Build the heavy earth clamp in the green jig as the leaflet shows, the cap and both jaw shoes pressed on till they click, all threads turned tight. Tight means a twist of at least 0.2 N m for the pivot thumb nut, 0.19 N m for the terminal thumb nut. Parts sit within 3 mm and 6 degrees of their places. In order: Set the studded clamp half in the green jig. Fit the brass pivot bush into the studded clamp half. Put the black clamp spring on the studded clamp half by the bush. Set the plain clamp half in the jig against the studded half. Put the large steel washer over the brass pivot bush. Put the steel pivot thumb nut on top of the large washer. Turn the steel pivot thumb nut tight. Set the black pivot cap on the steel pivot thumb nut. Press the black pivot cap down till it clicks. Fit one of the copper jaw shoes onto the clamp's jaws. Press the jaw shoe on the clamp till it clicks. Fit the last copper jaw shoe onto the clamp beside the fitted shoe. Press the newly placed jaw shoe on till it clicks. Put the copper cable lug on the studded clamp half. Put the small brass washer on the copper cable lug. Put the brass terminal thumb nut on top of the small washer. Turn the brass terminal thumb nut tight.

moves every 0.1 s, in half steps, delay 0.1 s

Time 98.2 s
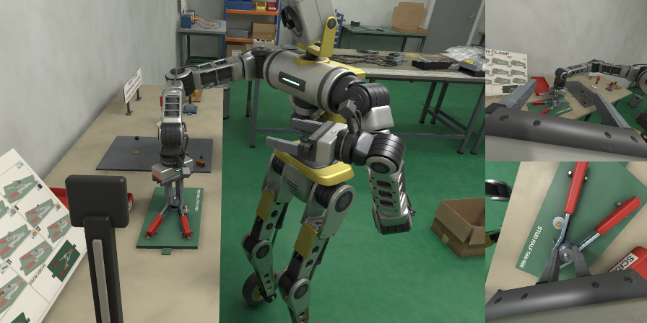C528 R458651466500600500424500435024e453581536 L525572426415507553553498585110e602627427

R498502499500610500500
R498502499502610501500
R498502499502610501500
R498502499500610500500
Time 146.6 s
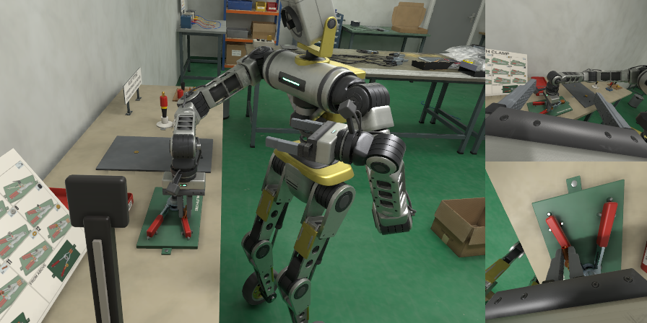C528 R469651449500600500400500495024e466597522 L525572426415507553553498585110e601627427

R500502500
hold
R500496500
R500478500
R499456502
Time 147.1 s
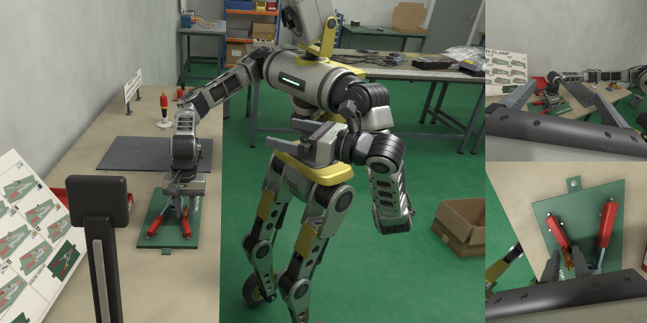C528 R469651449500600500400500495024e465596522 L525572426415507553553498585110e601627427

R497436508500502500500
R491428516502506501500
R479444534500516503500
R469468554501524506500
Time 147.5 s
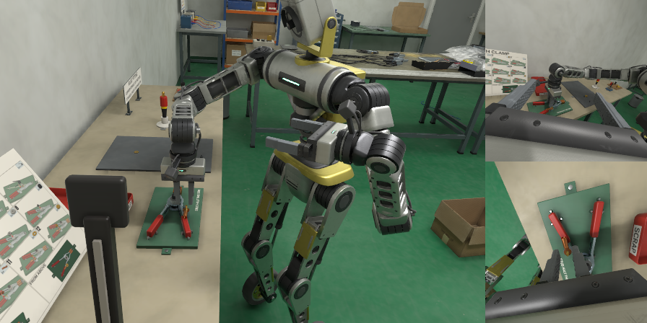C528 R467637452499600500400499498024e461591525 L525572426415507553553498585110e601627427

R455492579498534509500e471514576
R446506597497540510500
R442512604497544510500
R440514603496544509500
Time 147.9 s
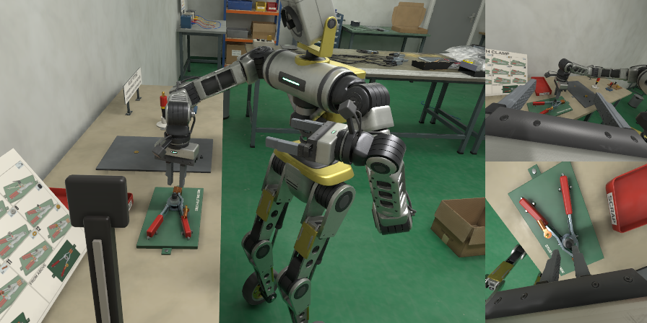C528 R458636467493600499402493521024e456593539 L525572426415507553553498585110e601627427

R442514604496544509500
R440512605496544509500
R442512604494544511500
R442512604492542511500
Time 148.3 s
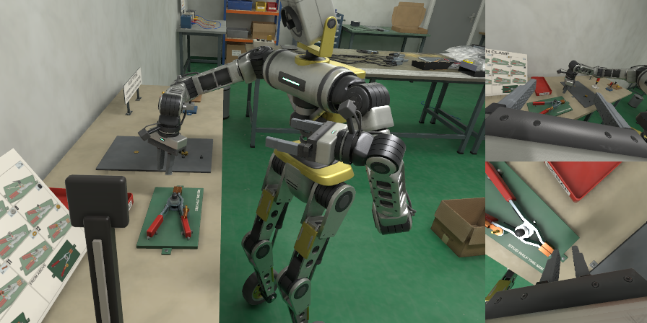C528 R443638493484599499418488556024e454594568 L525572426415507553553498585110e601627427

R442512604490542510500
R440512605491544508500
R440512605490544510500
R440512603489542512500
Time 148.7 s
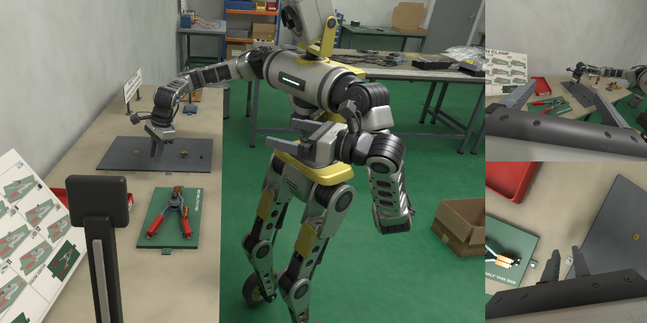C528 R432641513477597498439487578024e457592585 L525572426415507553553498585110e601627427

R442512604489542512500
R443512602488542509500
R446510595487538508500
R453508582488532509500
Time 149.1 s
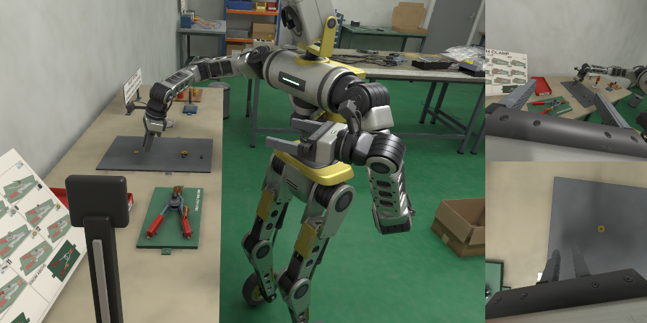C528 R419644536469595498468492594024e465585603 L525572426415507553553498585110e601627427

R462506567490526507500
R470506553492522504500
R479504537495516504500
R488502523498510503500
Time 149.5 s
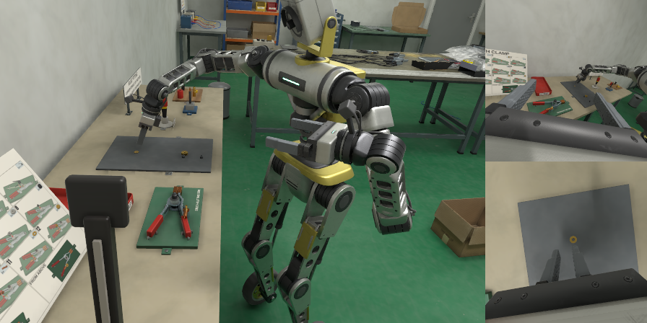C528 R409645552464593497490499600024e470579612 L525572426415507553553498585110e601627427

R494500511
hold
hold
hold
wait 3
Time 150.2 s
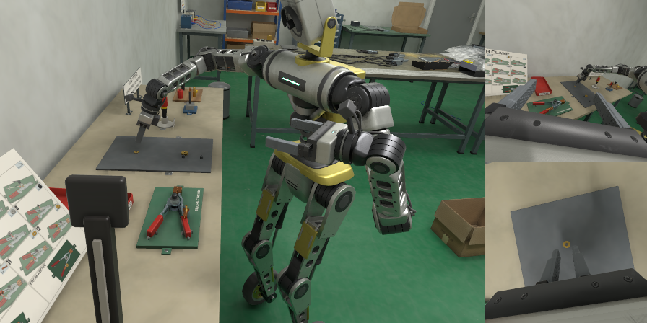C528 R408645555463593498493500600024e471578612 L525572426415507553553498585110e601627427

R496512499500500500506
R490526500
R486538499
R484544498
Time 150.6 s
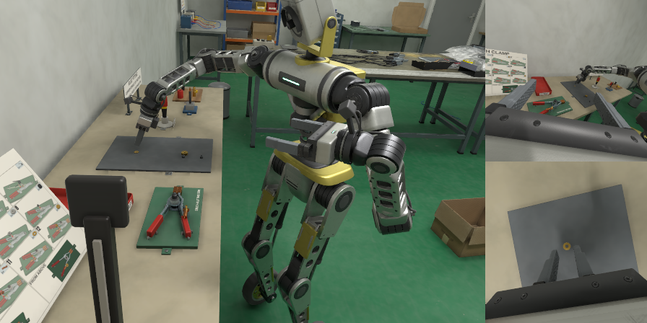C528 R406650554463593498493500600030e470581611 L525572426415507553553498585110e601627427

R486540499
R488530499
R493520500
R496512499
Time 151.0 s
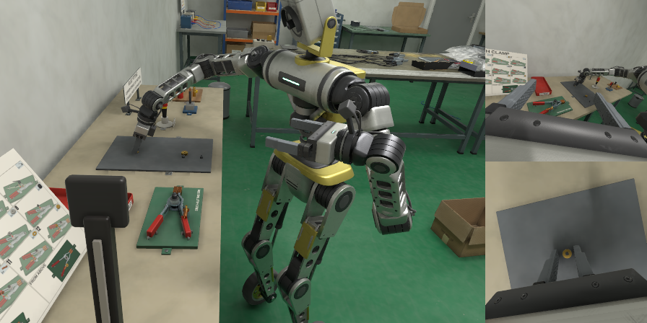C528 R404657554463593498493500600030e469585608 L525572426415507553553498585110e602627427

hold
R497504500
hold
R499504502500500500500
R499504502500500500471
hold
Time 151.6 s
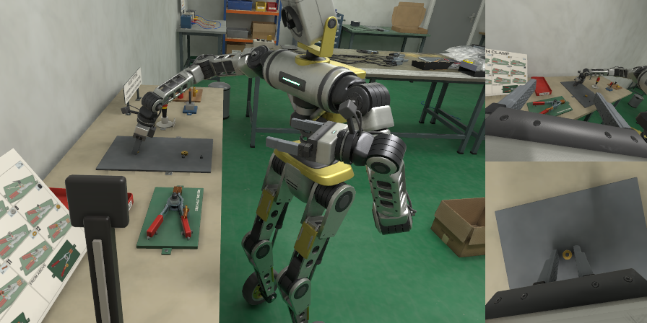C528 R404658554463593497493500600030e469585608 L525572426415507553553498585110e602627427

hold
hold
hold
hold
R499482502
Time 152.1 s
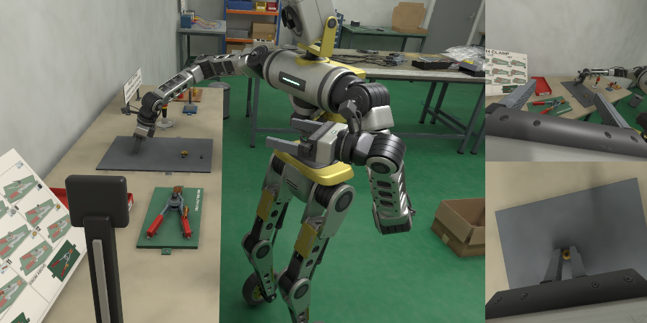C528 R404658554463593497493500600016e469585608 L525572426415507553553498585110e601627427

R500456500
R503430492500496500500
R512424481501492498500
R526440459502482494500
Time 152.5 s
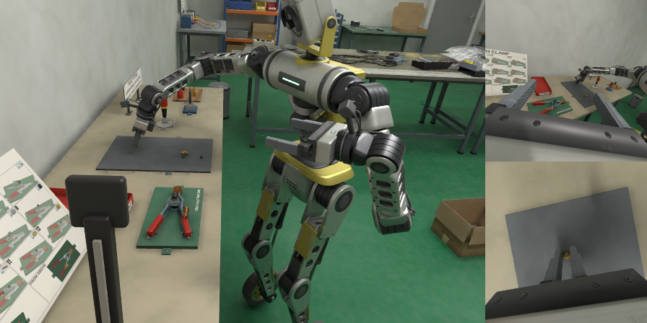C528 R404649553463593497492500600016e469582610 L525572426415507553553498585110e601627427

R541466436503472492500
R556486412503462492500
R566498397503454492500
R570502390503450492500
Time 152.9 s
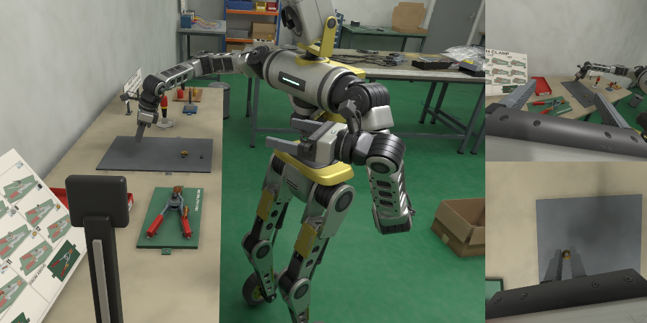C528 R415640537469595491468498595016e465585604 L525572426415507553553498585110e601627427

R572502389503450492500e469528444
R572500389502450494500
R570500390499450494500
R572500391498450496500
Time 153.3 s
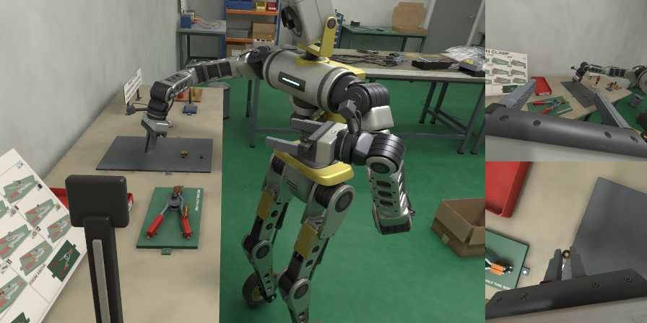C528 R430640513479596483434499575016e459591590 L525572426415507553553498585110e601627427

R570500390497450498500
R570500390496452499500
R570500390493452500500
R572500391493450500500
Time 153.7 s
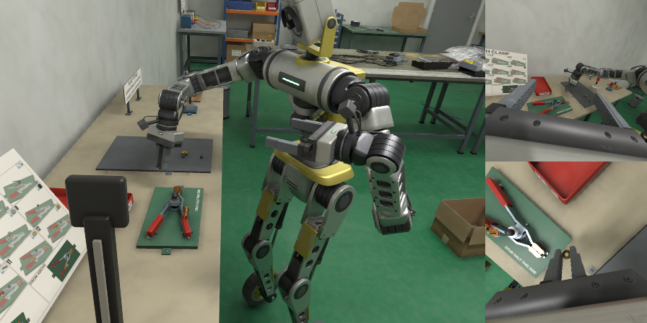C528 R446640489488596475411501546016e456597572 L525572426415507553553498585110e601627427

R569500392492450501500
R566500397490454503500
R560502407490460503500
R549506425492468504500
